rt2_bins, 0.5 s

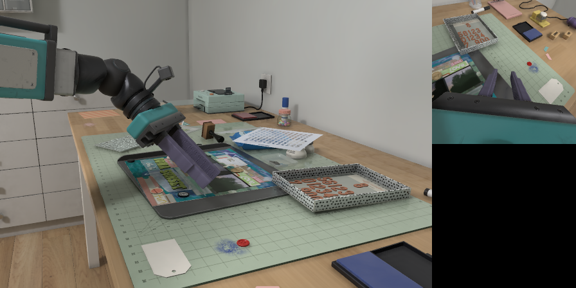R 413 520 72, 74 4 -67, 5 -100 0, 38. Camera 698 -136 336, -37 89 -27, 93 38 0

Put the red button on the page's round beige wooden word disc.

0 194 75 122 128 128 101 175
